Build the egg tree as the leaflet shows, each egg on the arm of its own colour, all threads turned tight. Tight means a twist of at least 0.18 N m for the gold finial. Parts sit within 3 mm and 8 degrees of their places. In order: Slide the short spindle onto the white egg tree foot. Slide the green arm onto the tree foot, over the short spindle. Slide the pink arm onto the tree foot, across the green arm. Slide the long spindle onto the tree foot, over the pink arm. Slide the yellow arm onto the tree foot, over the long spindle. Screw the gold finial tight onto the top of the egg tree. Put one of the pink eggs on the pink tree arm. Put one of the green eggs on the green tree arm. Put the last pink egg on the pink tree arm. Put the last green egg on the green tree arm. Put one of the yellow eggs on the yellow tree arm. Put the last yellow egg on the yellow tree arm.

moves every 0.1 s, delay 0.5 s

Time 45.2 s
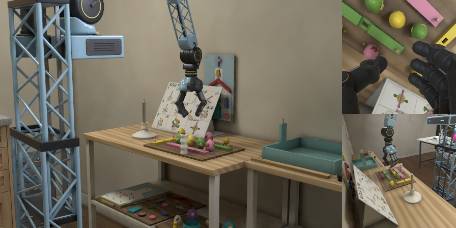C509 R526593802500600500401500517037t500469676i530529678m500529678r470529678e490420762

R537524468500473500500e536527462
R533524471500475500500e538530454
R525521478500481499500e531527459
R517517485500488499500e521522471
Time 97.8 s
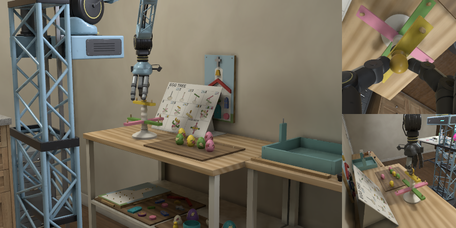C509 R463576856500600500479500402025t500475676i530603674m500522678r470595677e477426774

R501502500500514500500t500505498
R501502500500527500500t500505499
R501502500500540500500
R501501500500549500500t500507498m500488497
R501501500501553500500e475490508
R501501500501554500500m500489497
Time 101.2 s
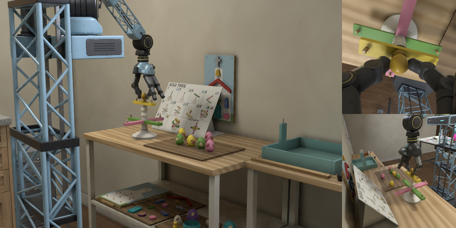C509 R464577855500600500577500436025t500475675i530603673m500523678r470595677e408428791

R499500501500507501500t500499500i500501500m500500501
Rm500501500
hold
R499501500500499500500t500498500i500499501m500500499
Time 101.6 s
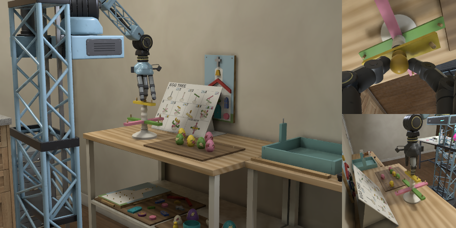C509 R463577855500600500523500403025t500475675i530603673m500523678r470595677e399434792

Rt500497500i500501499m500501499r500504498
Rt500498500i500502499
Rm500501500
Ri500501500
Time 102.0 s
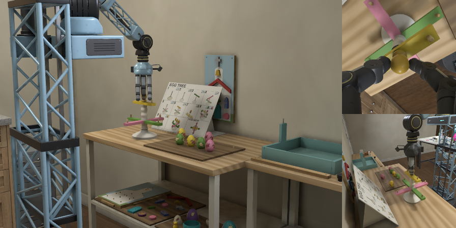C509 R463577856500600500507500400028t500474675i530603673m500526679r470595677e398435792

Ri500501500
hold
hold
R501498499500490500500t500499500i500507495r500510495e500498499
R501497499500479500500i500512492r500516490
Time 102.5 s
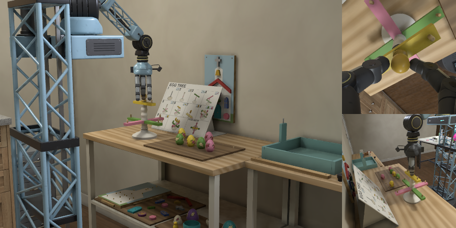C509 R463577856500600500508500400032t500472675i530606672m500527678r470598675e398435792

R501498498500466500500i500510493r500518489e527478496
R501499498500457499500t500499500i500513490r500515489e540471494
R503498500500453499500i500508493r500511491
R501499499500452500500i500506495r500506495
R499499500500451500500i500505496r500503497
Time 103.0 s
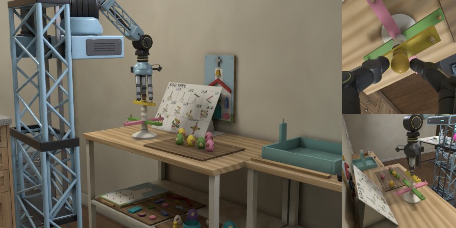C509 R463577856500600500517500402032t500472675i530607671m500527678r470603673e399435792

R501500499500450500500r500503497
R502499499500450500500i500504496r500505496
R501500499499449500500i500503497r500505496
R500500500499448499500i500504497
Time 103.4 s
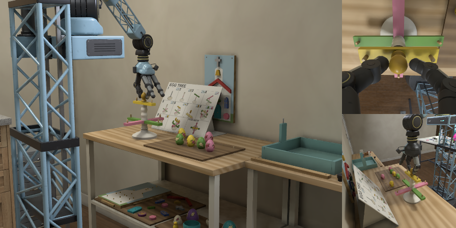C509 R464576855500600500571500430033t500471675i530619662m500527678r470618663e411427790

R500500500500447500500i500505496r500505496
R501499500500447500500i500503497
R502500499500446500500
R500500500499445500500e524497495
